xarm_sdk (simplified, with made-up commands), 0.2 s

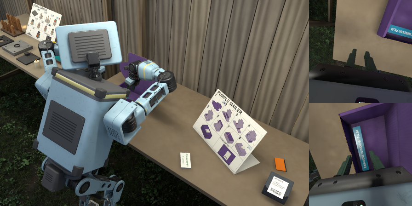R 491 58 125, 0 23 -97, 100 -1 0, 54. L 404 268 163, 1 0 -100, 0 -100 0, 25. Base. Camera -785 -965 1324, 66 42 -62, 57 -82 4
right.set_servo_cartesian([491.0, 58.1, 125.4, -179.8, -13.1, 89.6])
right.set_gripper_position(413)
left.set_servo_cartesian([403.8, 268.0, 162.7, -179.9, -0.4, 0.1])
left.set_gripper_position(197)
base.move(0.0, 0.0, 0.0)

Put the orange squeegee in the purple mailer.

right.set_servo_cartesian([491.3, 58.1, 131.6, -179.3, -13.0, 89.5])
right.set_gripper_position(659)
left.set_servo_cartesian([403.8, 268.1, 162.6, -179.9, -0.4, 0.1])
base.move(0.0, 0.1, 0.0)
